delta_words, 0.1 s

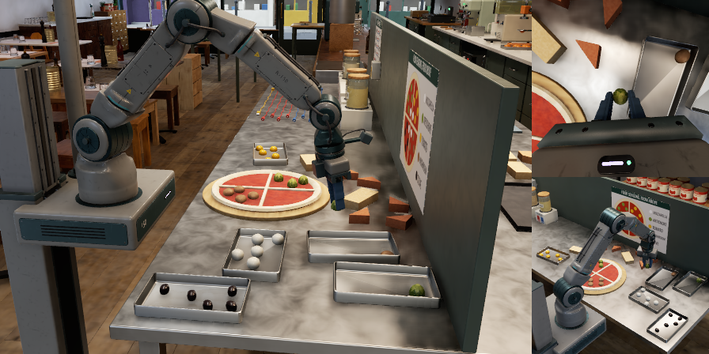R 172 477 1162, 17 98 4, 22 0 -97, 27. Base. Camera 564, 0 34 94, 100 0 0

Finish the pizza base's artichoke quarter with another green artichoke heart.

R left 16 away 54 ccw 4 close 3 B500500500
